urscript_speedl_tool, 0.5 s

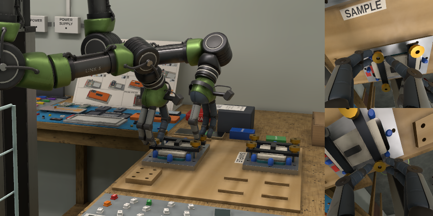R -10 348 1331, 0 100 0, -56 1 -83, 30, tips 0 -24 145, 12 23 147, -12 24 147. L 116 344 1380, 0 100 0, -55 0 -84, 30, tips 0 24 146, 12 -23 146, -12 -24 147. Base. Camera 411, 1 20 98, 100 -3 0

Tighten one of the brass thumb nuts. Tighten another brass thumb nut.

speedl(in_tool([0.001, 0.001, -0.022, 0.00, 0.00, 0.00]), a=5) # right
rq_move(190) # right
set_thumb([0.000, 0.000, 0.000]) # right
set_index([0.000, 0.000, 0.000]) # right
set_middle([0.000, 0.000, 0.000]) # right
speedl(in_tool([-0.044, 0.013, -0.029, 0.00, 0.00, -0.56]), a=5) # left
rq_move(188) # left
set_thumb([0.000, 0.000, 0.000]) # left
set_index([0.000, 0.000, 0.000]) # left
set_middle([0.000, 0.000, 0.000]) # left
set_base([0.000, 0.000, 0.000])
